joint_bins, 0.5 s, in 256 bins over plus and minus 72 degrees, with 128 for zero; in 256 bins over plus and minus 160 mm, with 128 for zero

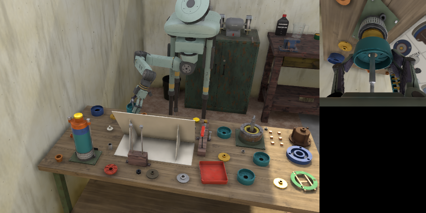R joints 94 95 -82 124 -111 91 -95, 632 -306 143, 28 -40 -87, 82 57 0, 91. Torso joints 618. Base. Camera 2135 210 1142, -83 -18 -53, -21 98 0

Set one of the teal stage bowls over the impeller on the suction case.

128 123 117 129 118 122 131 184 128 128 128 128
